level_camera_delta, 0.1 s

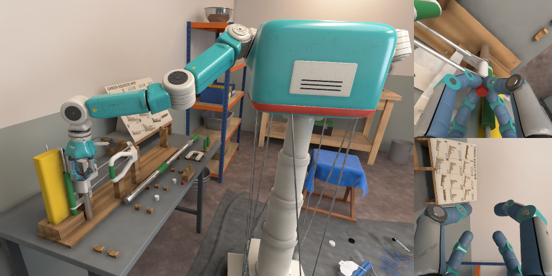R 284 151 1207, -99 3 12, 7 -70 71, 42, tips 0 -28 123, 28 0 123, 0 28 123, -28 0 123. L -371 402 649, -8 100 1, 91 8 -40, 7, tips 0 9 121, 11 0 121, 0 -11 121, -9 0 121. Base. Camera 584, 2 37 93, 100 -4 0

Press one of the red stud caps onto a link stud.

R500500500500500500501t500500499i500500500m500500500r500500500 L500500500500500500494t500500500m500500500r500500500 B500500500
